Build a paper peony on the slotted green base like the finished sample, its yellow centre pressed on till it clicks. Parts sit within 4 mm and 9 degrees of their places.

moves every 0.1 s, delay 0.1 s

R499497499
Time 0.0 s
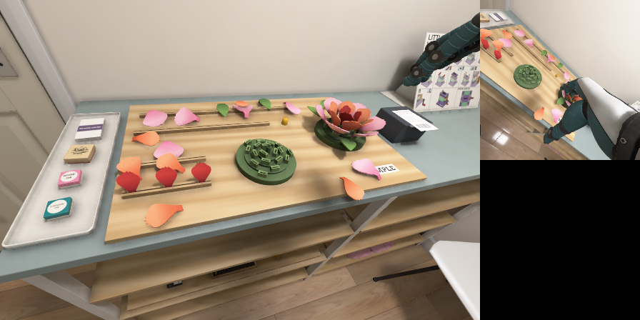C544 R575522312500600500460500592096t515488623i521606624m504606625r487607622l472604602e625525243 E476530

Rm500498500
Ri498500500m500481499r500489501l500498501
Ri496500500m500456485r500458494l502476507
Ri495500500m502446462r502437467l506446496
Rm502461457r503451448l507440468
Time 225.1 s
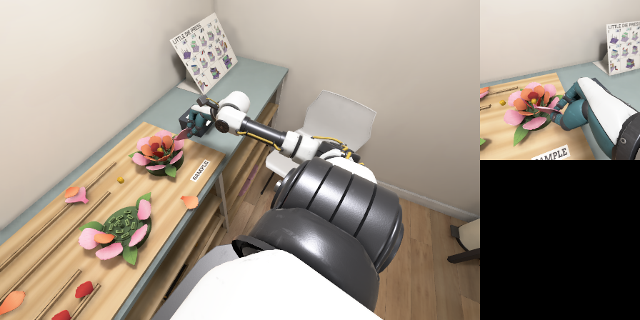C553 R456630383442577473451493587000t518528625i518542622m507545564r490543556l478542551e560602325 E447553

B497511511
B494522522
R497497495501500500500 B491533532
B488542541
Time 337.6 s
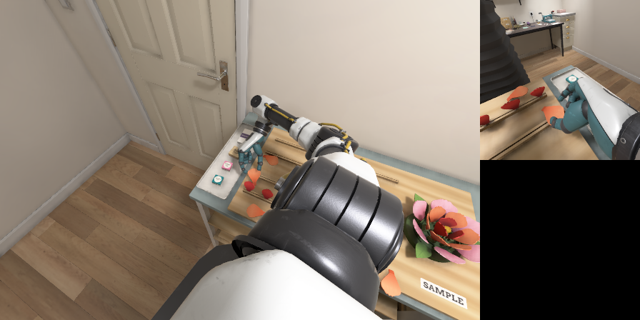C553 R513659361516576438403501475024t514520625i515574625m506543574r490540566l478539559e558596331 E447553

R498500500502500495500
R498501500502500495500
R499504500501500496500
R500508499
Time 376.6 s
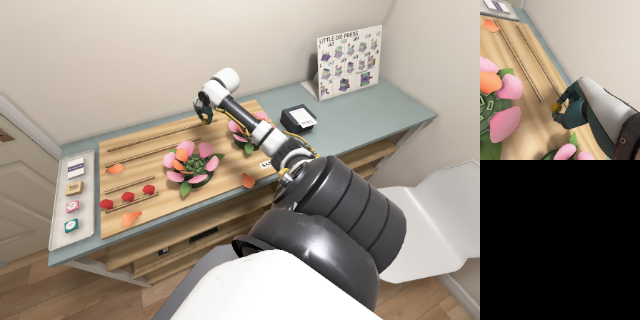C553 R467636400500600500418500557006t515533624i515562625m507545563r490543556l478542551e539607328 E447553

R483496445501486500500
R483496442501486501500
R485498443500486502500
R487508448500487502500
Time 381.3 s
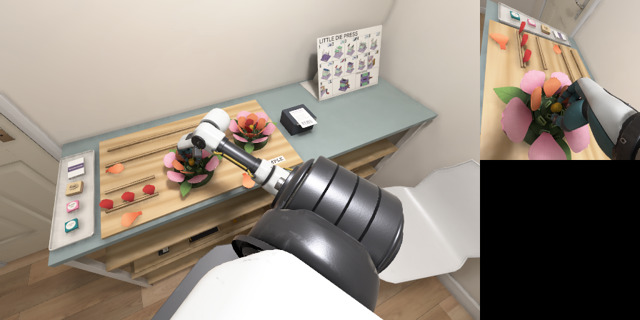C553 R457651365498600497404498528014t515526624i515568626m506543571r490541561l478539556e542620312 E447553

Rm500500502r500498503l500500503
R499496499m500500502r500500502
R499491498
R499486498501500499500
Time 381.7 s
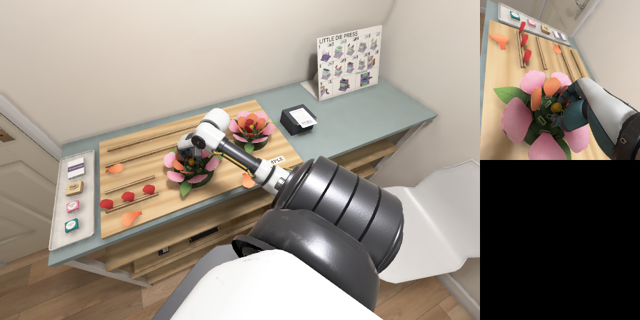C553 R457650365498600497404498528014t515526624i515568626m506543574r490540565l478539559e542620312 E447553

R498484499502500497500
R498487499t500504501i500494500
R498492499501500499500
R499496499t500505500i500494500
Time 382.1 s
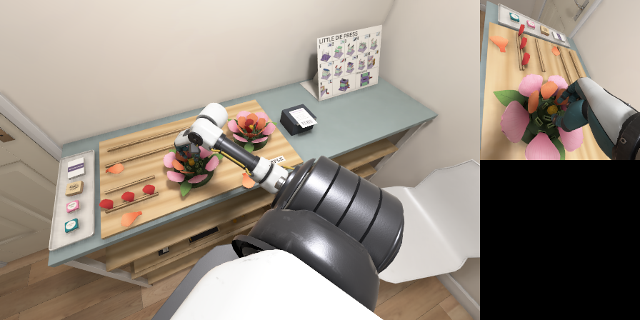C553 R457645365500600499404500528011t515528625i515565626m506543574r490541566l478539559e540620313 E447553

Rt500506500i500494500
Rt500506500i501494500
Rt500505500i501493500
Rt500506500i501493500
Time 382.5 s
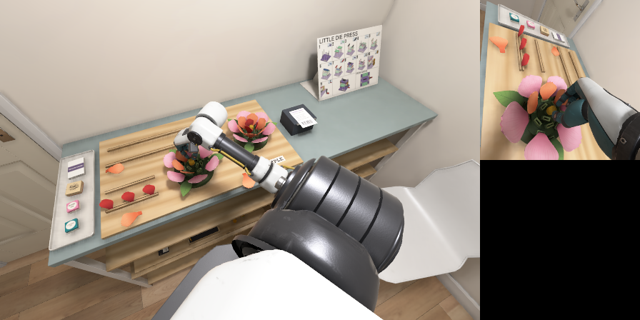C553 R456645365500600500404500528000t515535625i516557626m506543574r490541566l478539559e540620313 E447553

R500500499t500506499i501494499
R500501499t500506499
Ri500495499
Rt501505498i501494498m500500497r500500497l501500498
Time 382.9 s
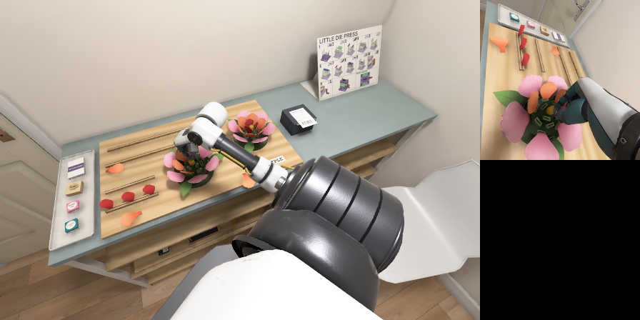C553 R457645365500600499404500528000t515540624i517552626m506543574r490541566l478539559e540620313 E447553

R499499499i501494498
Rt500505499i500497499m500500497r500500497l501500497
Ri500499500l500500499
Rr499500500
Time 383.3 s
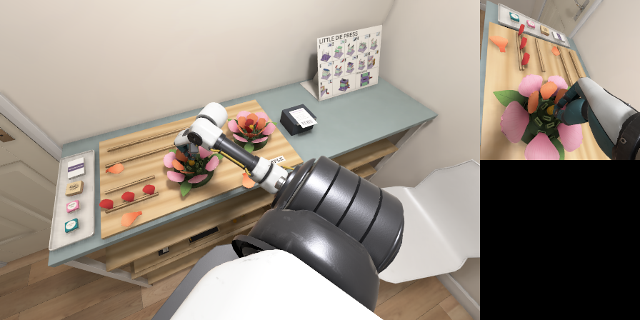C553 R457646365500600499404500528000t515538625i517549625m506543571r491540563l479539556e540620313 E447553

Ri500499500m500500501r499500501l500500501
R500500499t501506498i501496498m500501500
R500502499m500501499r500501499l500501499
R500505498t501504498i501498499
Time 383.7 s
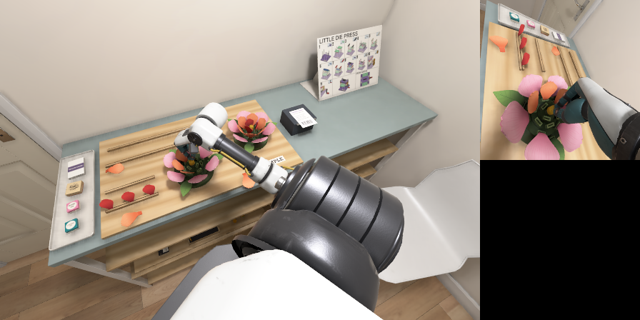C553 R457646365500600500404500528000t515539625i517550625m506544570r490541563l479540557e540620313 E447553

R499506498t501503499i500501500m500500501r500500501l500500501
R500508499t501508498i500497499m500499502
R500509499t502516496i502488495m500499500r500500499l501500500
R501510499t501512497i501492497m500500499
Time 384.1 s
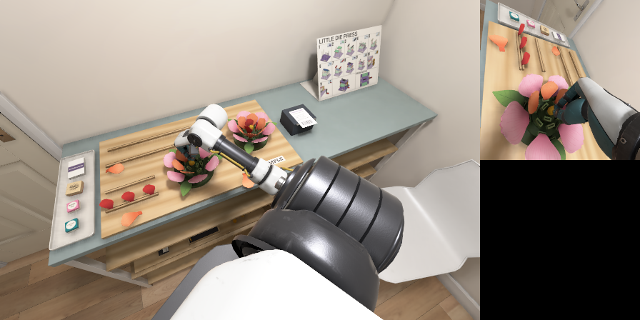C553 R456647366499600500404499528000t514539625i517549625m506543571r490541563l478540557e539620313 E447553

Rr500500499
R501511498
hold
R501512499
hold
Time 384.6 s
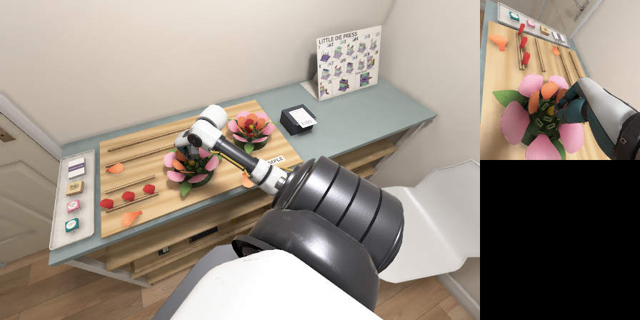C553 R456647366499600501404499528000t513539625i517549625m506544570r490541562l479540556e539620313 E447553

hold
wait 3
R500487500
R502476499499502498500t502511497
R506472497500511499500t502504498i500499499m500500501r500500501l500500501
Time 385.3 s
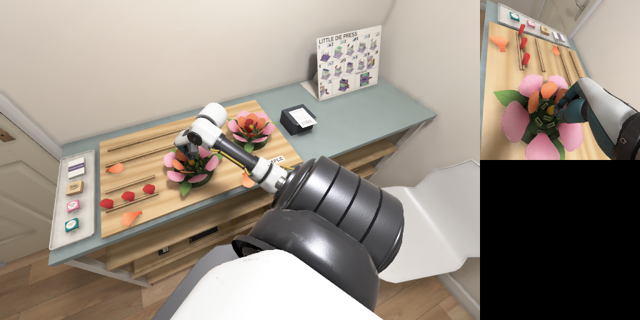C553 R457642365500600500404500529000t514539625i517549625m506544570r490541562l479540556e540619314 E447553

R514480493499522499500t502492499i499512501m500500503r500500502l500500502
R519487491498529499500t501484500i498521502m500500504r500500502
R522494491498532500500t501485500i498521501r500500502l500500502
R524500492498533500500t500490500i499512499r500500502
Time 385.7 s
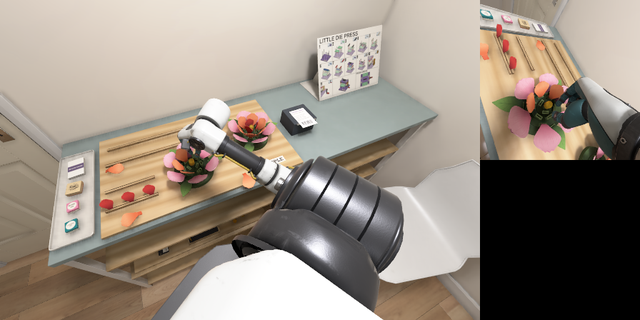C553 R464637363501600497421502561014t515526625i515567627m506544574r490541565l479540559e545620311 E447553

R525502492499533501500l500499501
R525503492499532502500
R526503491499532503500i500501500
R527503491499533503500
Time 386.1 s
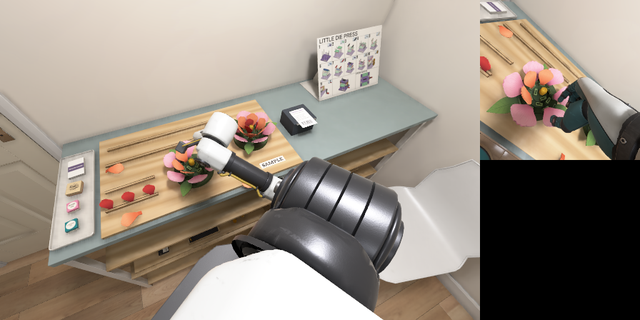C553 R474639359495600496456502590020t515522625i515571625m506544574r490541566l478539560e550623301 E447553

R527504491500533503500
R528505490500532503500
R528506489500532504500
R529507489500532504500
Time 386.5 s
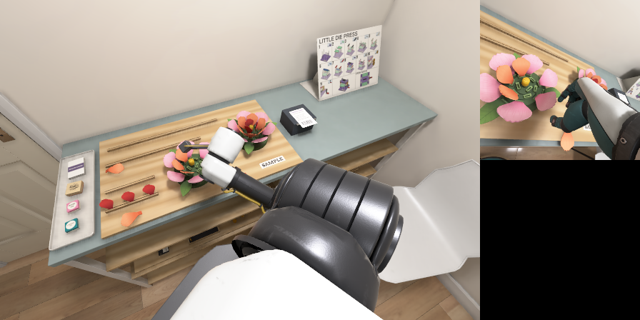C553 R486641356489599499500501600020t515522625i515571625m506544574r490541566l478539560e553625291 E447553

R528508488501533504500
R528508488502533504500
R527509487502532504500
R527510486502532503500
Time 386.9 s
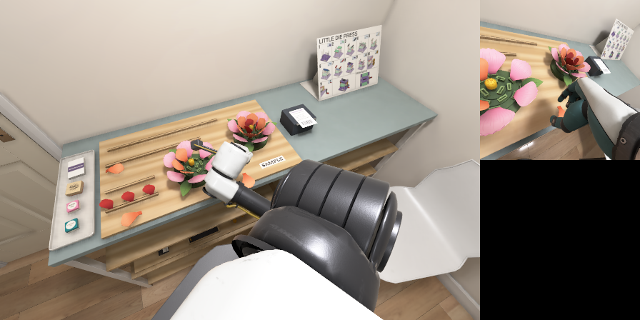C553 R498644352483598508545500589020t515522625i515571625m506544574r490541566l478539560e554627281 E447553

R527511486503532503500
R526512485504532503500
R525514484504532503500
R522517484505530503500
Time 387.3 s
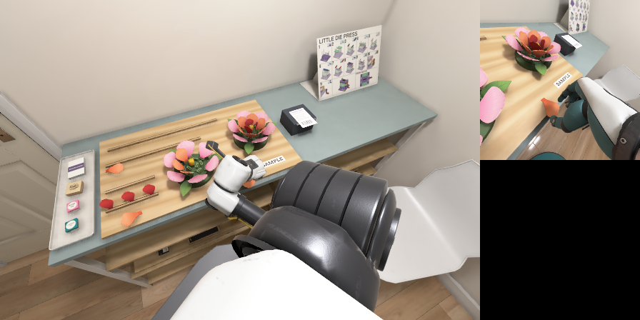C553 R509650346485597520579500561020t515522625i515571625m506544574r490541566l478539560e554628271 E447553

R519521486505527502500
R512524491503517501500
R504523496
R500514499
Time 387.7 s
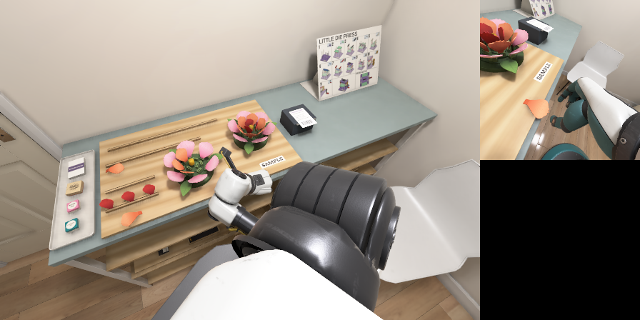C553 R515659343489595528592499539020t515522625i515571625m506544574r490541566l478539560e553628265 E447553

R498505500
R498500500500500500500
hold
hold
hold
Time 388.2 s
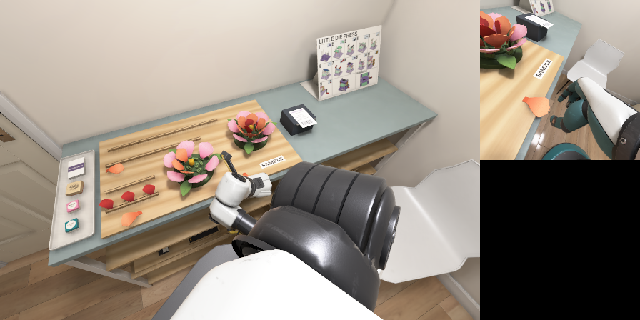C553 R515661343489595528592499538020t515522625i515571625m506544574r490541566l478539560e553628265 E447553

hold
R497498501
hold
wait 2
R498502500500501498500
